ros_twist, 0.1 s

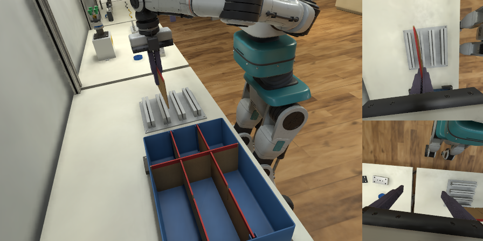R 385 -216 289, 0 0 -100, 0 100 0, 128. L 501 176 176, 0 0 -100, -99 -10 0, 2. Base. Camera 516 947 559, -7 -80 -59, -98 18 -12

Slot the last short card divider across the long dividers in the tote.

right_twist: {linear: {x: 0.000, y: 0.000, z: 0.000}, angular: {x: 0.00, y: 0.00, z: 0.00}}
right_gripper: {position: 0.128}
left_twist: {linear: {x: -0.020, y: 0.185, z: 0.001}, angular: {x: 0.02, y: 0.07, z: 0.64}}
left_gripper: {position: 0.000}
cmd_vel: {linear: {x: 0.000, y: 0.000}, angular: {z: 0.00}}
